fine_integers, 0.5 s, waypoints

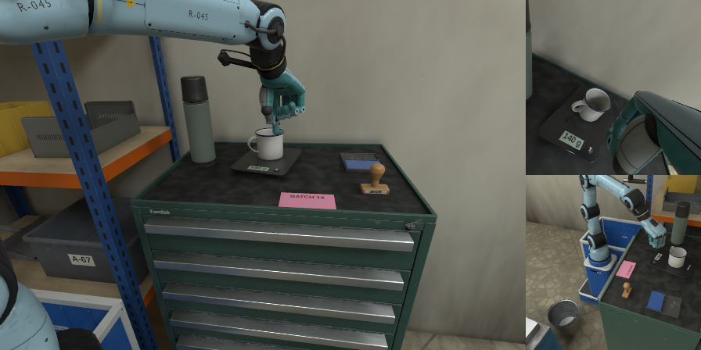R 516 509 136, 0 0 -100, 26 97 0, 0, tips 27 54 97, 20 58 149, 7 52 89, -12 47 84, -27 46 75. Camera 594 -174 324, -16 89 -42, 99 15 -4
51613,50875,13596,-4074,-31146,-29,0,2746,5387,9714,2026,5802,14851,730,5152,8927,-1178,4700,8382,-2707,4615,7498

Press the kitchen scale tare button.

51627,50896,8704,-4069,-31144,-23,0,2565,5292,9590,2025,5658,14803,737,5172,8848,-1159,4761,7851,-2645,4641,7139
